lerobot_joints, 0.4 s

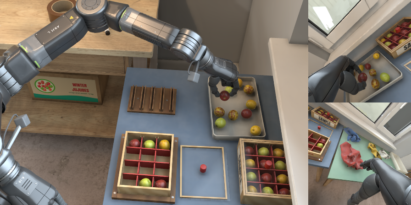R joints 126 29 -65 127 -95 115 -82, 429 -75 187, 0 0 -100, 100 -9 0, 96, tips 15 -12 123, 21 106 124, 4 106 125, -13 107 122, -28 104 102. L joints -40 121 57 75 79 -51 38, 696 490 99, 12 7 -99, -94 -30 -13, 15, tips 15 -25 125, 15 -67 125, 6 -43 65, -10 -41 59, -21 -40 53. Torso joints 87. Camera 801 -382 1034, -24 61 -76, 93 36 0
{"right_j1.pos": 126.5, "right_j2.pos": 28.8, "right_j3.pos": -65.5, "right_j4.pos": 127.0, "right_j5.pos": -95.5, "right_j6.pos": 114.7, "right_j7.pos": -82.5, "right_grip.pos": 100, "right_thumb_x.pos": 15.0, "right_thumb_y.pos": -12.0, "right_thumb_z.pos": 123.1, "right_index_x.pos": 21.1, "right_index_y.pos": 105.6, "right_index_z.pos": 124.2, "right_middle_x.pos": 4.0, "right_middle_y.pos": 106.3, "right_middle_z.pos": 125.3, "right_ring_x.pos": -12.5, "right_ring_y.pos": 106.7, "right_ring_z.pos": 121.6, "right_little_x.pos": -28.1, "right_little_y.pos": 104.4, "right_little_z.pos": 102.2, "left_j1.pos": -39.9, "left_j2.pos": 120.8, "left_j3.pos": 57.3, "left_j4.pos": 74.6, "left_j5.pos": 78.9, "left_j6.pos": -51.3, "left_j7.pos": 37.8, "left_grip.pos": 15, "left_thumb_x.pos": 15.3, "left_thumb_y.pos": -25.4, "left_thumb_z.pos": 124.6, "left_index_x.pos": 15.0, "left_index_y.pos": -67.1, "left_index_z.pos": 125.4, "left_middle_x.pos": 6.4, "left_middle_y.pos": -43.2, "left_middle_z.pos": 65.2, "left_ring_x.pos": -9.9, "left_ring_y.pos": -41.0, "left_ring_z.pos": 58.7, "left_little_x.pos": -20.9, "left_little_y.pos": -40.3, "left_little_z.pos": 53.3, "t1.pos": 86.7}

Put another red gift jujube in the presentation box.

{"right_j1.pos": 126.5, "right_j2.pos": 28.8, "right_j3.pos": -65.5, "right_j4.pos": 126.9, "right_j5.pos": -95.5, "right_j6.pos": 114.7, "right_j7.pos": -82.5, "right_grip.pos": 100, "right_thumb_x.pos": 14.9, "right_thumb_y.pos": -12.0, "right_thumb_z.pos": 123.1, "right_index_x.pos": 21.1, "right_index_y.pos": 105.6, "right_index_z.pos": 124.3, "right_middle_x.pos": 3.9, "right_middle_y.pos": 106.3, "right_middle_z.pos": 125.3, "right_ring_x.pos": -12.6, "right_ring_y.pos": 106.7, "right_ring_z.pos": 121.6, "right_little_x.pos": -28.2, "right_little_y.pos": 104.3, "right_little_z.pos": 102.2, "left_j1.pos": -33.3, "left_j2.pos": 119.0, "left_j3.pos": 55.0, "left_j4.pos": 94.6, "left_j5.pos": 73.2, "left_j6.pos": -60.2, "left_j7.pos": 54.6, "left_grip.pos": 0, "left_thumb_x.pos": 15.2, "left_thumb_y.pos": -31.9, "left_thumb_z.pos": 122.6, "left_index_x.pos": 15.9, "left_index_y.pos": -60.3, "left_index_z.pos": 123.5, "left_middle_x.pos": 6.4, "left_middle_y.pos": -44.2, "left_middle_z.pos": 64.4, "left_ring_x.pos": -9.9, "left_ring_y.pos": -41.9, "left_ring_z.pos": 57.8, "left_little_x.pos": -20.6, "left_little_y.pos": -40.8, "left_little_z.pos": 52.7, "t1.pos": 86.6}
